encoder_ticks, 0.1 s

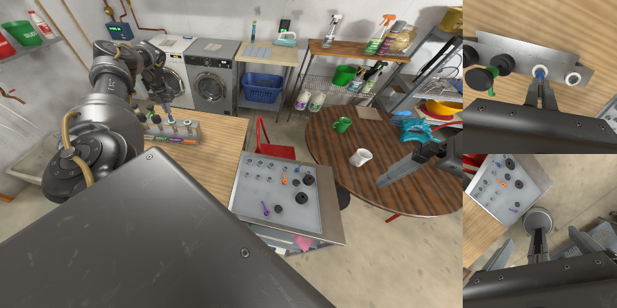R joints 157 15 -125 126 -40 45 -159, 367 -123 1359, 0 0 -100, 0 -100 0, 110. L joints 97 68 -127 41 -71 24 -80, 397 777 1056, 0 0 -100, 56 -83 0, 9. Torso joints 903. Base. Head 42 53. Camera 105 50 1591, 45 40 -80, 66 -75 0
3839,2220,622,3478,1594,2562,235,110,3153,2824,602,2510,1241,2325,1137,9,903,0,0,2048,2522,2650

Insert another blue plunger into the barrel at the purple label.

3839,2220,622,3478,1594,2562,236,110,3111,2819,612,2504,1273,2337,1151,6,903,0,0,2048,2521,2650
